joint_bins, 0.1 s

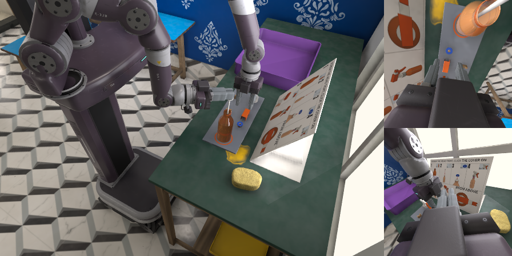R joints -36 34 60 86 -1 -84 0, 463 110 253, 79 60 -11, 60 -80 0, 7. L joints 7 50 20 85 14 23 -110, 498 219 132, 5 -9 -99, -100 1 -5, 42. Torso joints 820. Base. Camera 656 -504 814, -31 57 -76, 88 48 0

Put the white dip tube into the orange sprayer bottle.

128 142 128 117 128 125 128 17 124 139 126 120 112 129 148 114 128 128 128 128
